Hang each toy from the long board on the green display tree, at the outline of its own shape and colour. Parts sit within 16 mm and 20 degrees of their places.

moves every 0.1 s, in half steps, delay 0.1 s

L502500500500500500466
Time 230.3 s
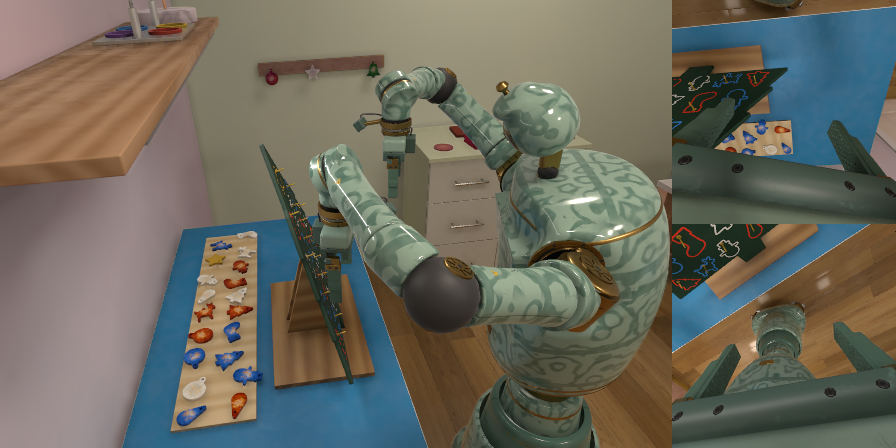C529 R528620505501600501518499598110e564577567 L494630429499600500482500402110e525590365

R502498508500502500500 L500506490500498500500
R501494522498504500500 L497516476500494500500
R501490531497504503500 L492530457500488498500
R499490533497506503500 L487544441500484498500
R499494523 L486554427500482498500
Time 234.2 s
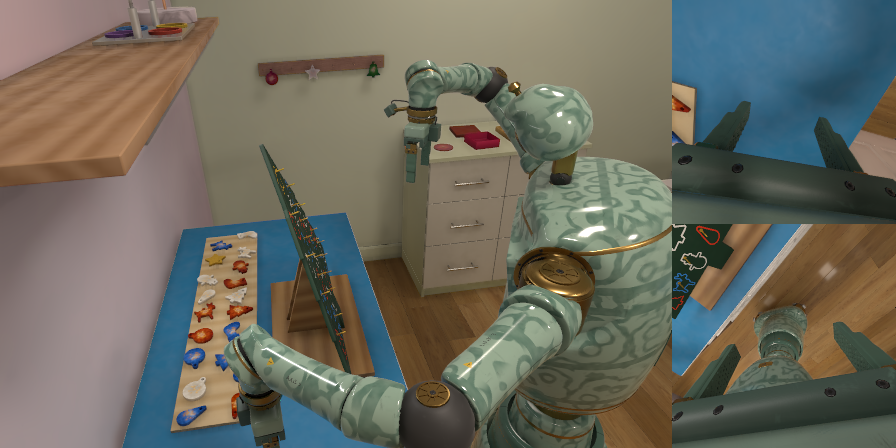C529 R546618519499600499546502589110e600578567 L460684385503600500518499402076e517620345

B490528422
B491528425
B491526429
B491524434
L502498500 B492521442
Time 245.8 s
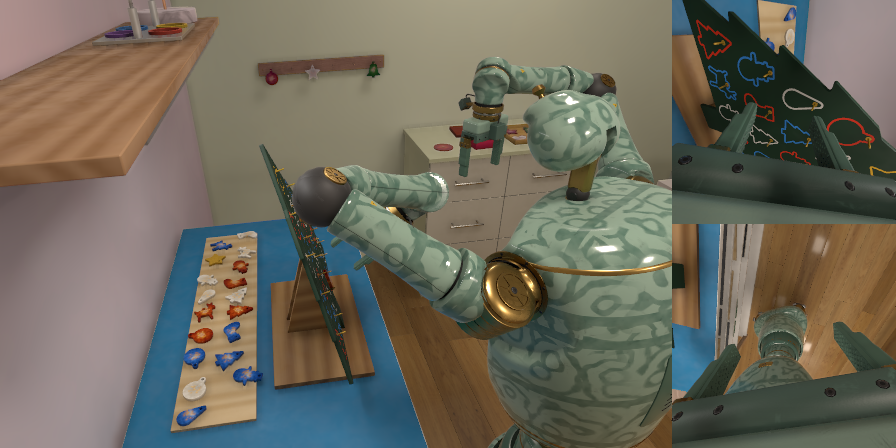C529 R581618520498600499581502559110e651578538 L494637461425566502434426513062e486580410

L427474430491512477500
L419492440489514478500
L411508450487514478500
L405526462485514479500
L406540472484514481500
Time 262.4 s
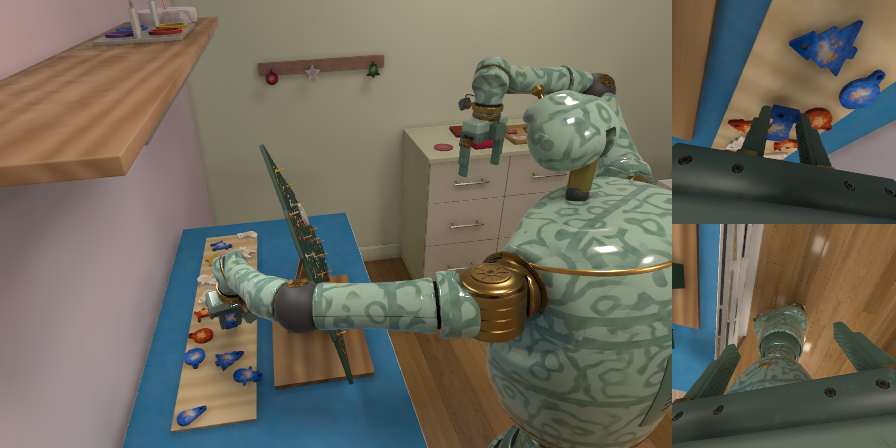C529 R581618520499600499581502559110e651578538 L422696481479594527410492458030e476629410

L512412469481528516500
L515406464483530516500
L518400463483528514500
L520398463483528514500e503452456
L522400462483528514500
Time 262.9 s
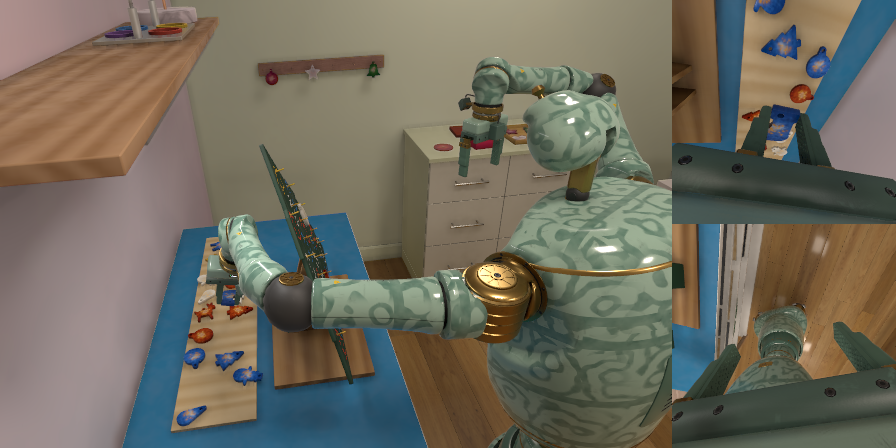C529 R581618519499600499581502559110e651578538 L426671472470594518405473485030e474618398

L526402459484526512500
L528402459484526512500
L530402461484526512500
L533404462484526512500
L535404462484528512500
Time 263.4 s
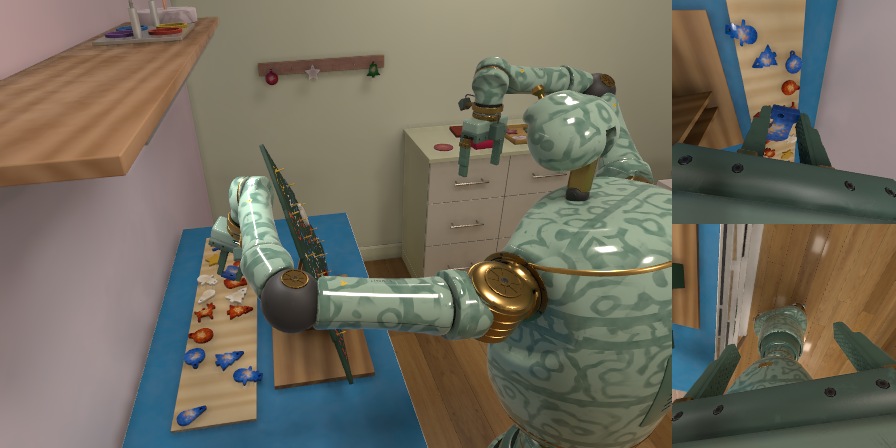C529 R581618520499600499581502559110e651578538 L433645461462592514409461513030e476608387

L539404463484528512500
L544404466484528512500
L549406471484528512500
L552410476484528512500e514460489
L558414485482530512500e516452497
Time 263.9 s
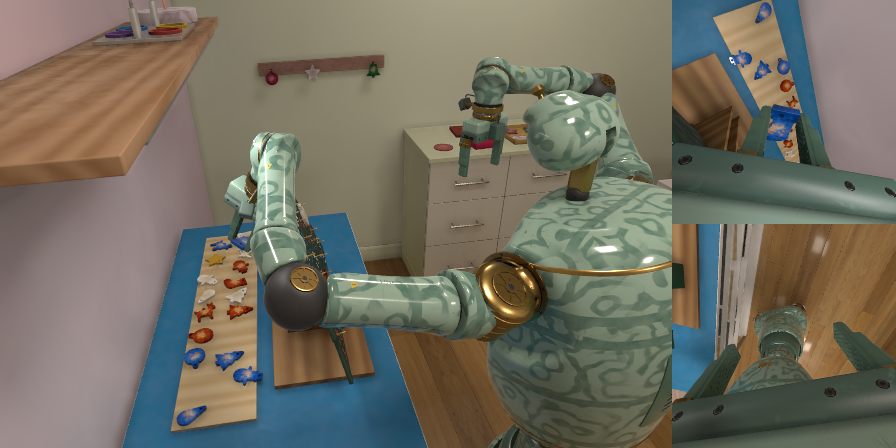C529 R581618520499600499581502559110e651578538 L445620452455588512421454541030e479601380

L565418496480530513500
L570428513480530513500
L572440529480530513500
L572454546479528515500
L569468561479526515500
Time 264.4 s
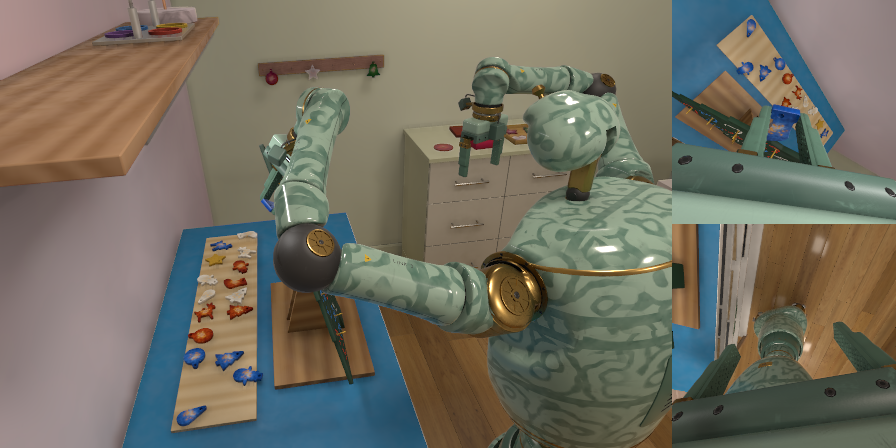C529 R581618519499600499581501559110e651578538 L463601455447584510443455569030e483587383

L560484577479524515500
L552500587477522515500
L539514594477520515500
L529522596478518513500e526484599
L519530596480516513500e526496599
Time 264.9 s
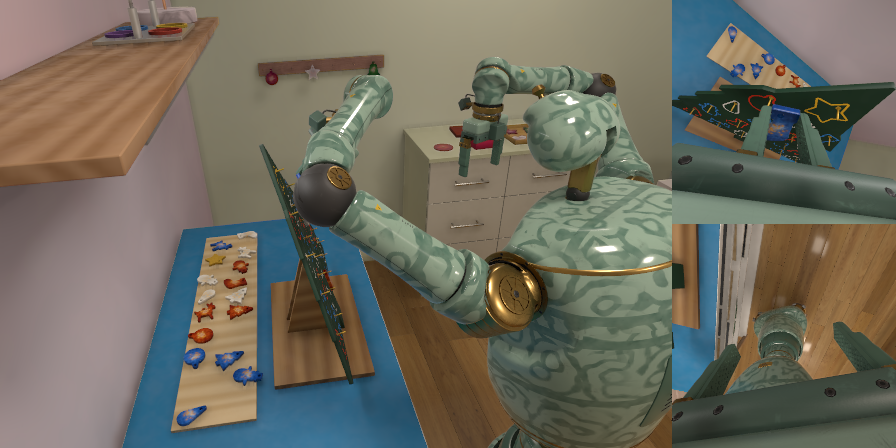C529 R581618520499600499581501559110e651578538 L477600478437577504464466587030e489575406

L511534596481514515500e525512603
L503538596479514515500e523530603
L496542593477514515500
L490542584477512515500
L485538573477512515500
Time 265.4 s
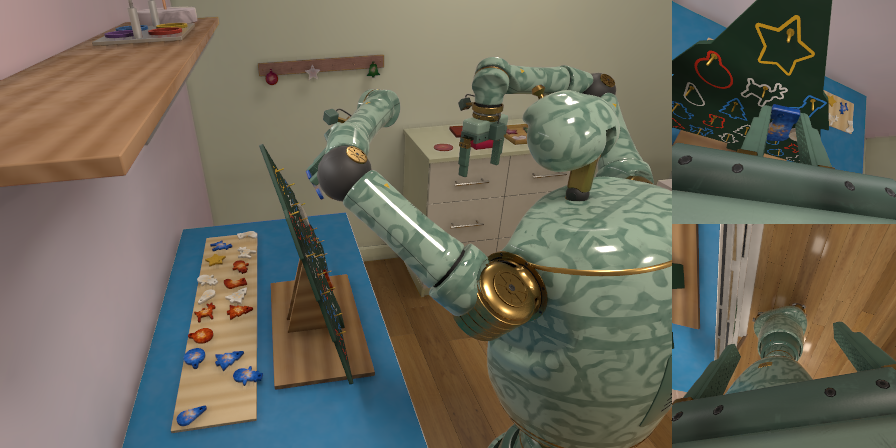C529 R581618520499600499581501559110e651578538 L478610503427569496479483596030e497579434

L481530553477510515500
L479522535480508513500
L485512516
hold
L499498496500500500500
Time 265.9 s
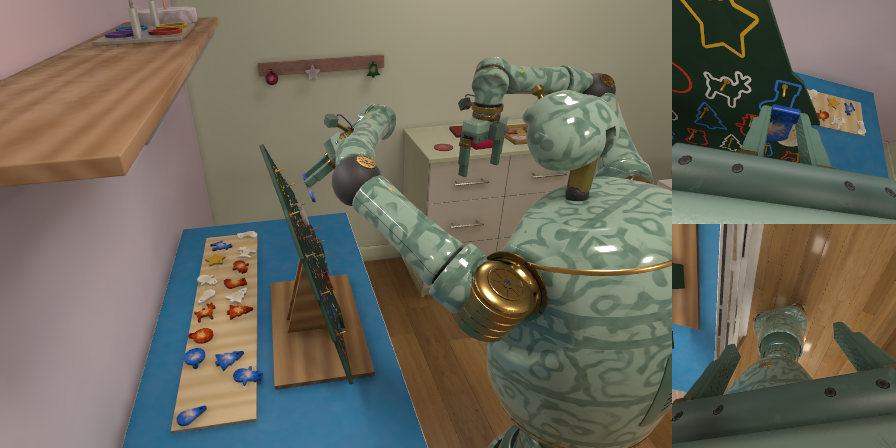C529 R581618520499600499581502559110e651578538 L474616514421560491486497599030e503589449

hold
L498500500
L485504499
L473506498
L470506496
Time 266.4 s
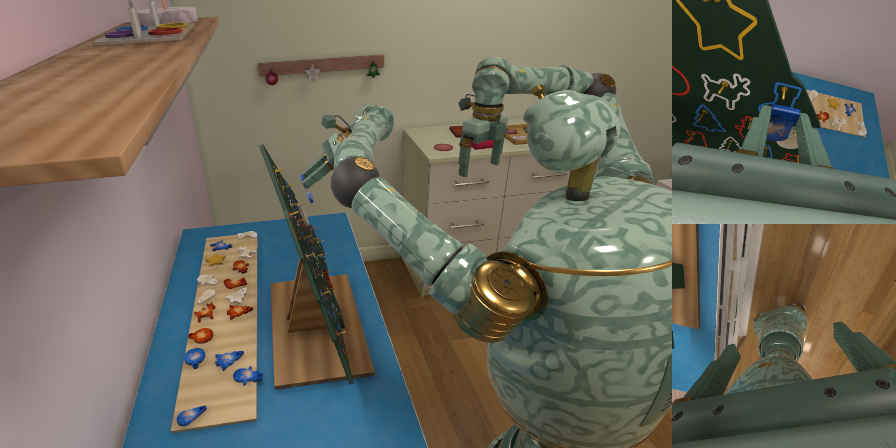C529 R581618520499600499581502559110e651578538 L472617514421560490486497599030e502590449

L476506495
L478504495
L479504497
L483504498
L489504498
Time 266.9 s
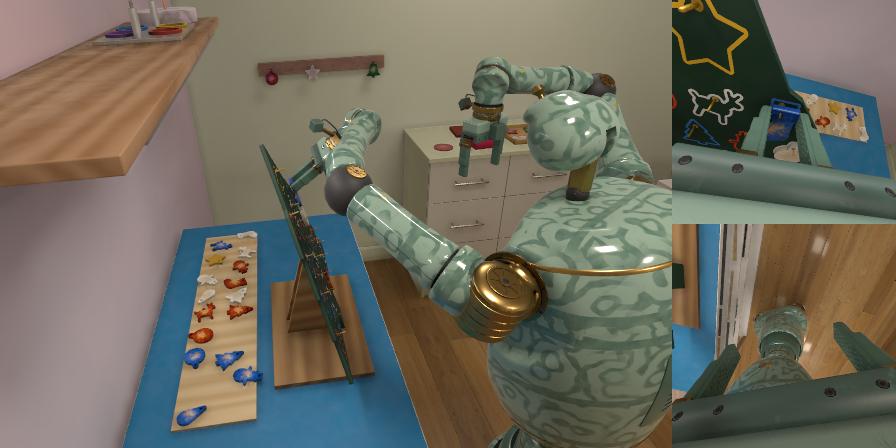C529 R581618520499600499581502559110e651578538 L466619513421560490486497599030e499594448

hold
hold
hold
L500498498
hold
L499498496
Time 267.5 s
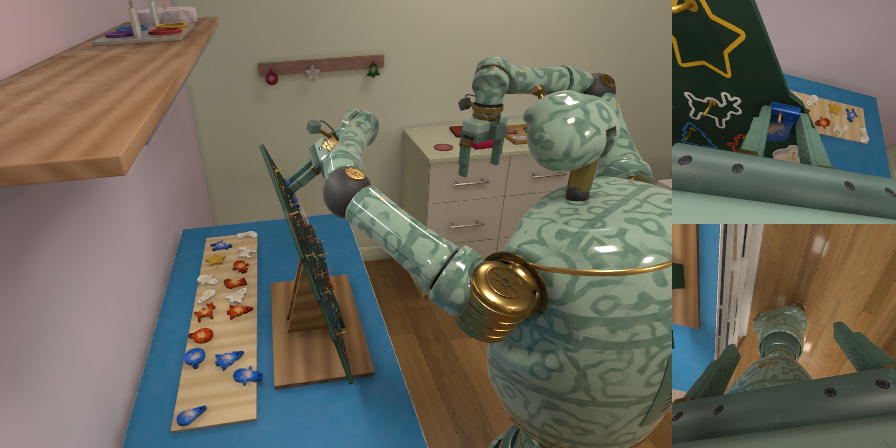C529 R581618520499600499581502559110e651578538 L464619513421560490486497599030e498594447

hold
hold
hold
L502500500500500500510
L502500500500500500507
hold
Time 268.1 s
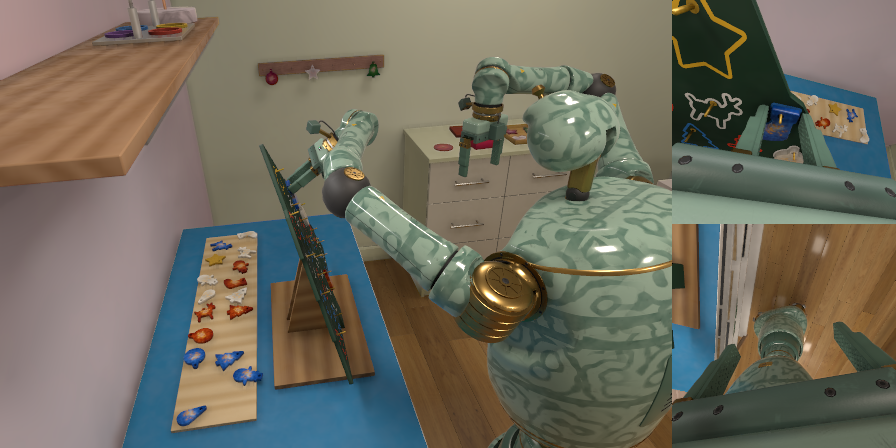C529 R581618520499600499581502559110e651578538 L464619513421560490486497599040e498594447

hold
L510496500
L527490502
L545482492
L564476474503498495500
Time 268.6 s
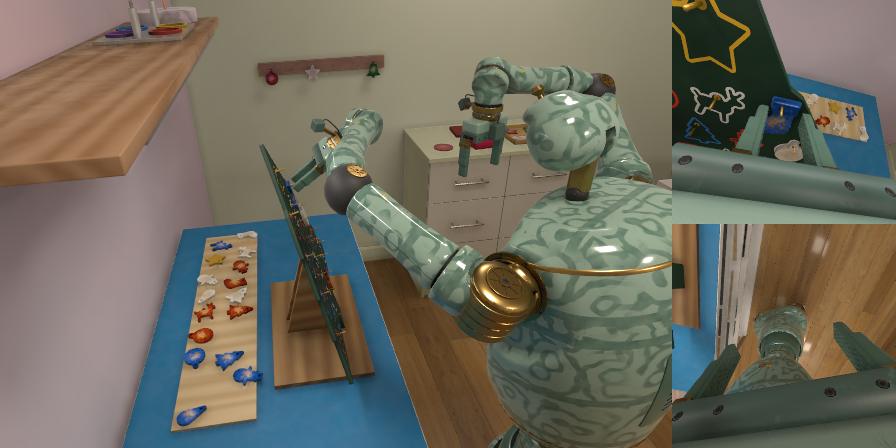C529 R581618520499600499581502559110e651578538 L468618513421560490486497599037e499593448

L562472447502498491508e508426455
L542474423502496491500e498426437
L526478404504494489500e484440418
L516482396504496489500e484444407
L511484393502496489500e490446400
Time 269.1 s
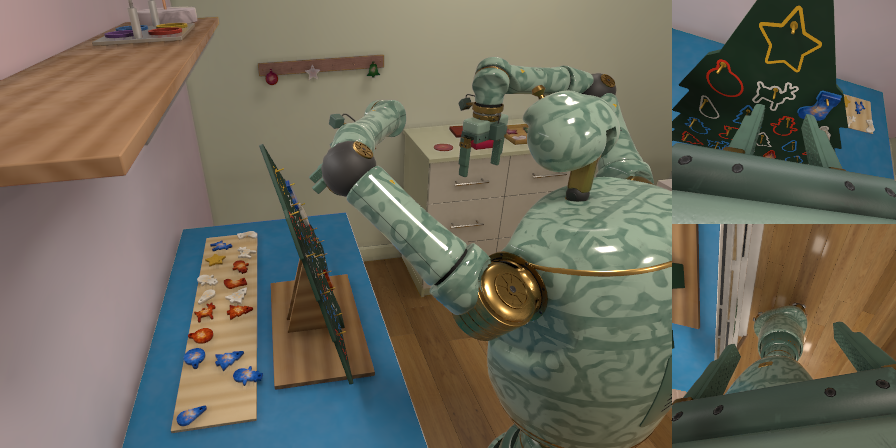C529 R581618520499600499581502559110e651578538 L480612495425566491484495599045e499577434

L510486389502494489500e488460398
L504492388502494489500
L494498391502494489500
L482508393501494487500
L471518398501494487500
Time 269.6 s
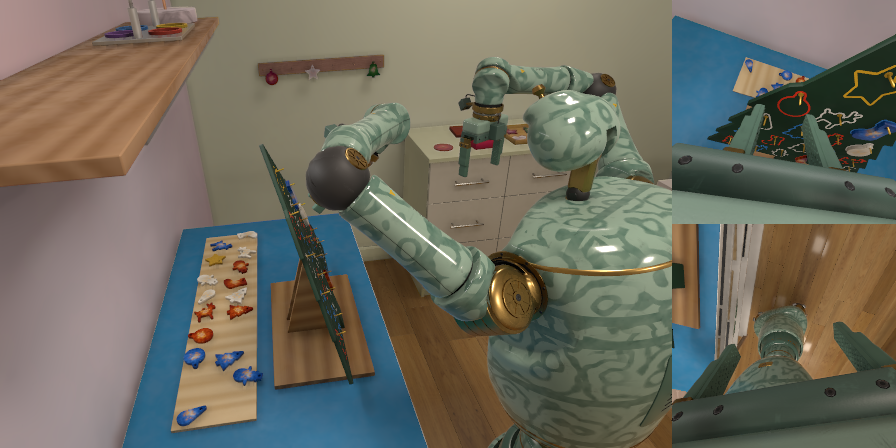C529 R581618520499600499581502559110e651578538 L480610466431572491480494598045e494569407

L459530407503492485500
L449544417501492485500e461572416
L438554432501492487500
L431564446499494488500
L429568456499494488500
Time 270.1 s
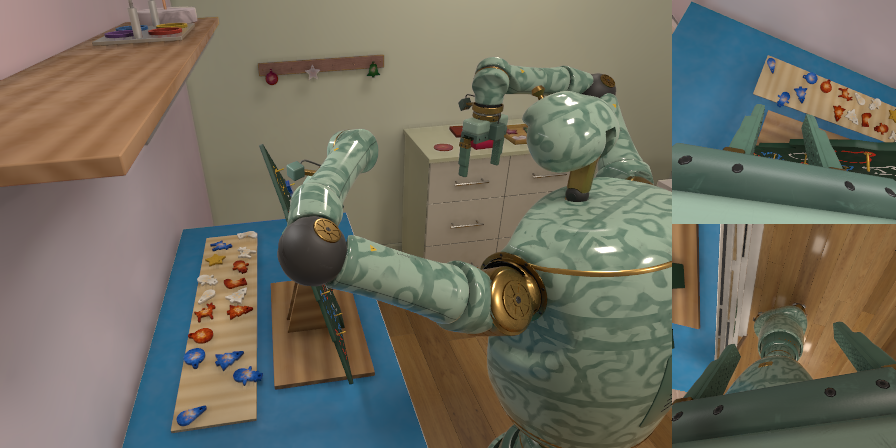C529 R581618520499600499581502559110e651578538 L467621445441580489473494596045e485584382

L429572467500494490500
L428574473500494490500
L428576479500494490500
L428578481500496492500
L431580483501496494500
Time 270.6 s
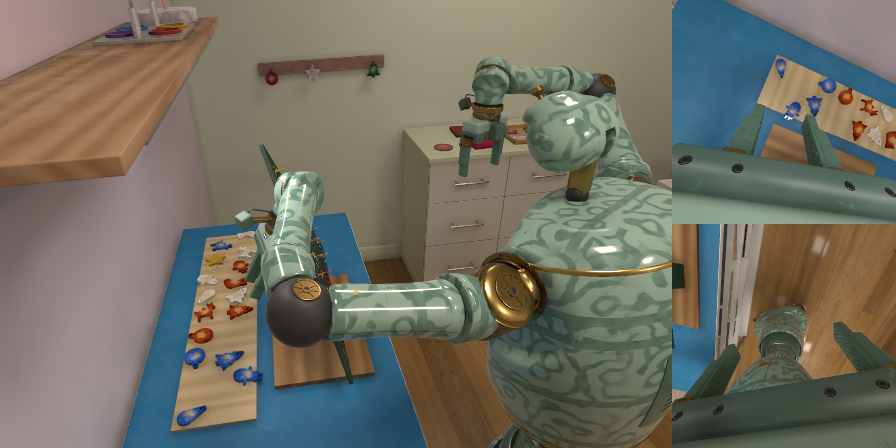C529 R581618520499600499581502559110e651578538 L447641437451586485468498595045e480603374

L433580482501496494500
L433580482501498494500
L432580480503498493500
L434582478503498493500
L435582474503498495500
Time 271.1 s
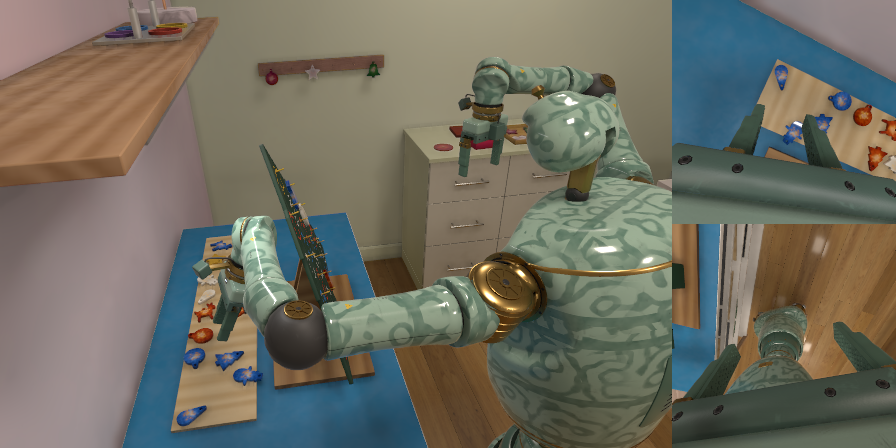C529 R581618520499600499581502559110e651578538 L429663432459590484464500593045e478612374

L439582473503498495500
L440582470503500495500e495518513
L442584470503500495500e493518522
L446582471503500495500e493520526
L453578474505500495500
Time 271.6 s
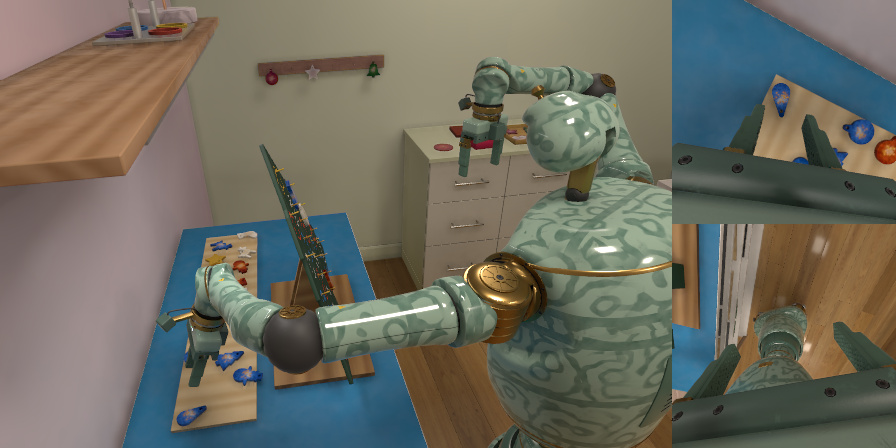C529 R581618520499600499581502559110e651578538 L413686425465592485463501593045e477618378

L465566479505500497500
L476552485503498497500
L486532491
L493512497
hold
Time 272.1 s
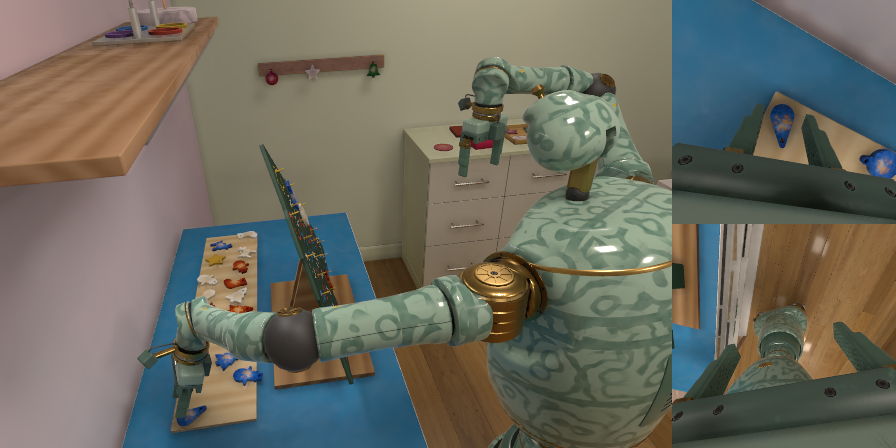C529 R581618520499600499581502559110e651578538 L405700420468594487462500592045e476624384

hold
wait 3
L502500502
hold
hold
hold
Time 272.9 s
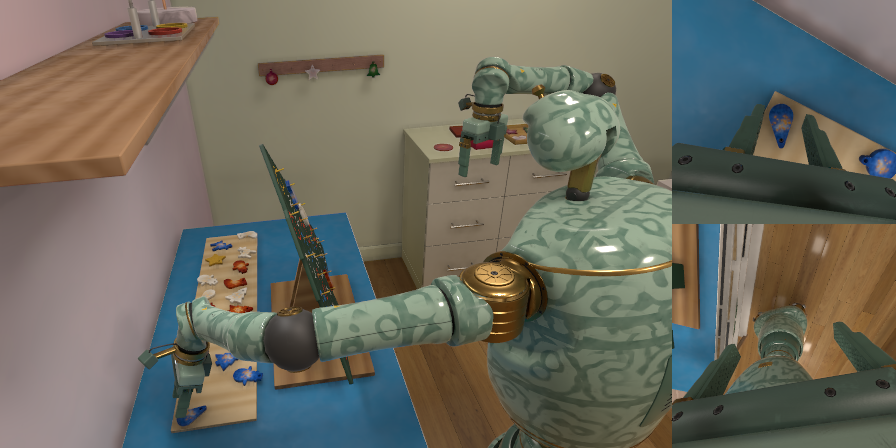C529 R581618520499600499581502559110e651578538 L405700421468594487462500592045e476624385

L502524500502502500500
L502548500
L500548500
L500532502
L502516500
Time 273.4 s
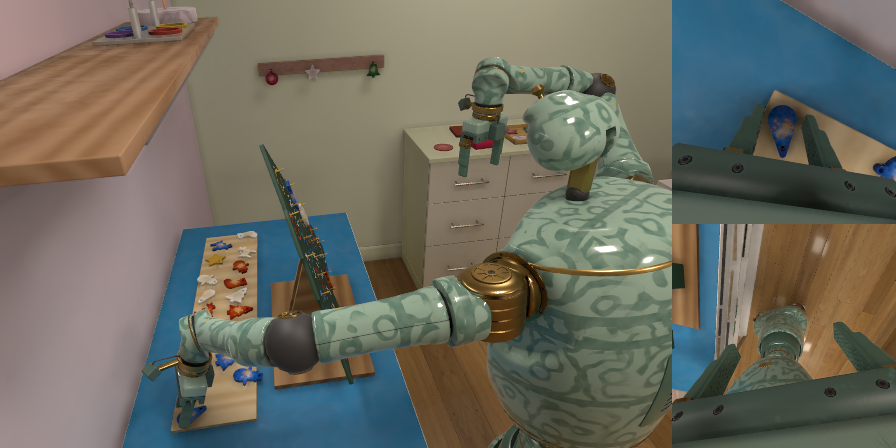C529 R581618520499600499581502559110e651578538 L405709421468594488463499593045e475628387

L502506500500500500460
L500502500500500500460
L500502500500500500462
hold
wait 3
L500486498
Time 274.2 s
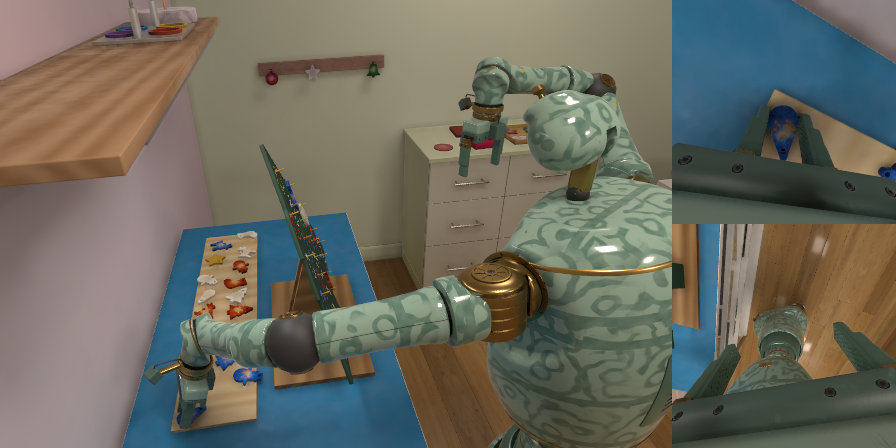C529 R581618520499600499581502559110e651578538 L406711421468594488463499593034e475629388

L500468500502498500500
L508444507505488503500
L515428511510476508500
L522430518512468510500
L528440523512466510500e505470476
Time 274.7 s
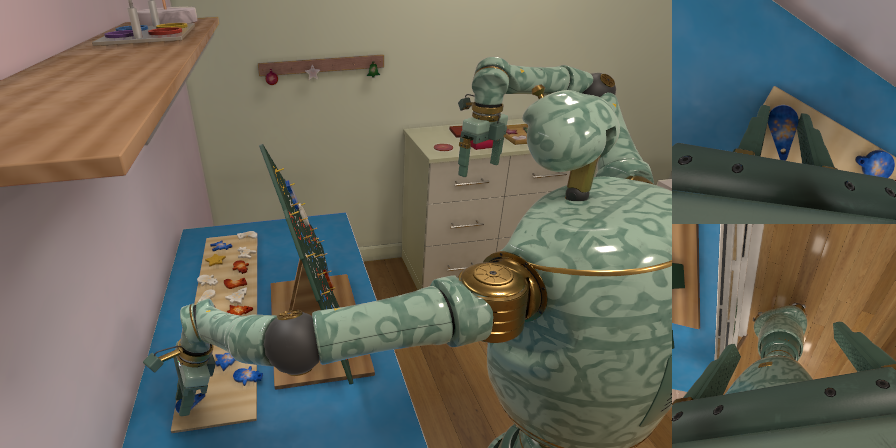C529 R581618520499600499581502559110e651578538 L407700422466594489455494589034e476624383

L533444530513466512500
L539440530515466511500
L545436529515466511500
L549434528515468511500
L553432527515468511500
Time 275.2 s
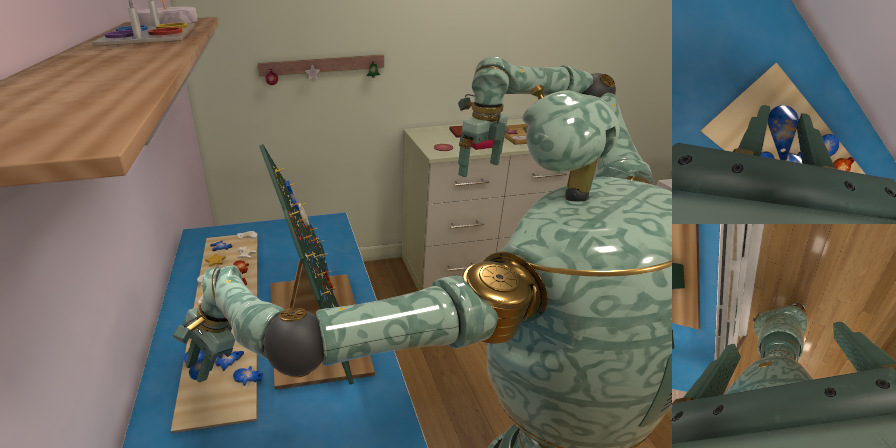C529 R581618520499600499581502559110e651578538 L417683430460591490431477569034e477618376

L555432525517468511500
L558430520517468511500
L562432513517468511500
L563432508517468511500
L565434506517468511500
